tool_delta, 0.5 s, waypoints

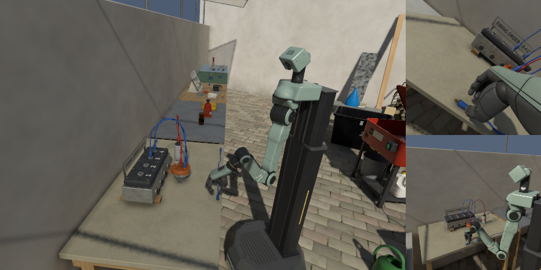R 115 827 1096, 0 100 0, -100 0 9, 27, tips 19 33 149, 31 79 150, 8 79 150, -13 48 80. Base. Camera 870, 2 40 91, 100 -4 0

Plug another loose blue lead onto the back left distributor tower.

R504493527500500501501t500499499i500500500r500500499 B500500500
